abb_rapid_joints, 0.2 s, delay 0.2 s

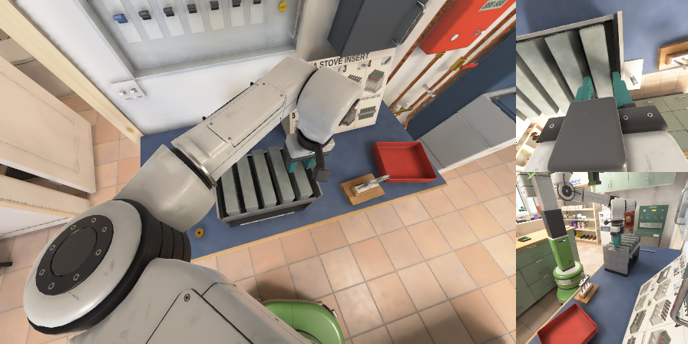R joints -70 76 96 110 -75 -89 -56, 718 90 223, 0 0 -100, 25 -97 -1, 39. Torso joints 533. Camera 502 197 650, 41 1 -91, 3 -100 0
MoveAbsJ [-70.0,76.5,96.2,110.0,-75.2,-89.3,-55.6], vmax, fine, tool0;
g_MoveTo 38.7;
Set_torso [532.7];

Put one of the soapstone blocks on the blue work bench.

MoveAbsJ [-70.2,74.6,98.0,109.0,-72.7,-88.0,-55.0], vmax, fine, tool0;
